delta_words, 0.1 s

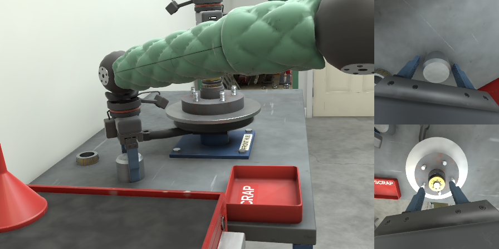R 47 158 1047, 0 100 0, -12 0 99, 61. L -145 350 875, 0 100 0, 28 0 -96, 81. Camera 373, -2 29 96, 100 7 0

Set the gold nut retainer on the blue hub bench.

R down 4
